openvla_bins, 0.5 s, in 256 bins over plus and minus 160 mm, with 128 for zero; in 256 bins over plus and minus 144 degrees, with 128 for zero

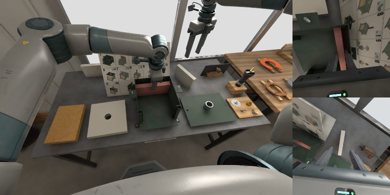R 265 -254 656, 0 60 80, 87 -40 29, 71. L 40 -70 659, -2 44 90, -13 -89 44, 29. Base. Camera 1349, 0 -60 -80

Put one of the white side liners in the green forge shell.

128 156 166 128 128 128 81 127 108 87 128 128 128 57 128 128 128
